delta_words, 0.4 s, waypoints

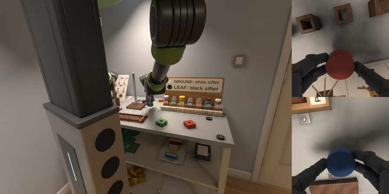R 13 419 1090, 0 100 0, -41 0 -91, 40, tips 0 -29 146, 12 28 147, -12 28 147. L -375 414 1330, 0 100 0, -74 0 67, 40, tips 0 29 145, 12 -28 147, -12 -27 147. Base. Camera 478, -2 31 95, 100 6 0

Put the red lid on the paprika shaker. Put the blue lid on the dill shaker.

R right 68 up 39 near 50 tipaway 1 cw 8 close 15t500505499i500495499m500496499 L right 73 up 66 near 17 tipnear 1 cw 6 tipright 1 close 15t500494499i500505499m500505499 B500500500
